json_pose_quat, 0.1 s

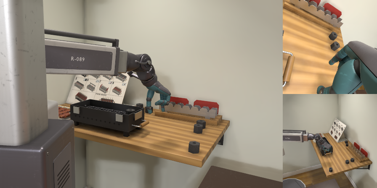R 515 -399 134, -1 2 -100, 63 -77 -2, 32, tips 15 12 122, 15 83 123, 7 36 87, -9 31 78, -18 32 70. Base. Camera -587 -400 427, 98 6 -20, 7 -100 3
{"arm": {"position": [0.515, -0.399, 0.134], "rotation": [0.013, -0.941, -0.337, -0.001], "gripper": 0.032, "thumb": [0.015, 0.012, 0.122], "index": [0.015, 0.083, 0.123], "middle": [0.007, 0.036, 0.087], "ring": [-0.009, 0.031, 0.078], "little": [-0.018, 0.032, 0.070]}, "base": [0.000, 0.000, 0.000]}

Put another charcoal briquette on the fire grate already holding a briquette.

{"arm": {"position": [0.486, -0.441, 0.130], "rotation": [0.006, -0.937, -0.349, 0.000], "little": [-0.018, 0.032, 0.071]}}
